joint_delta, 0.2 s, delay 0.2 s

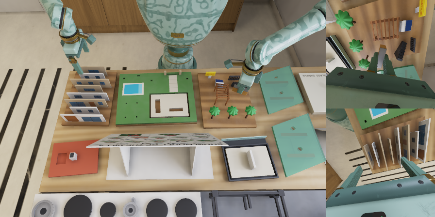R joints 87 83 -97 124 -126 95 -82, 338 -378 190, -1 1 -100, 100 9 -1, 110. L joints 99 61 -122 121 -125 77 -67, 362 288 132, 0 0 -100, -95 31 0, 15. Torso joints 408. Base. Camera 915 48 878, -49 -8 -87, -13 99 -2

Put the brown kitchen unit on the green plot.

R500501500500500500500500 L446339570447500531704485 B500500500
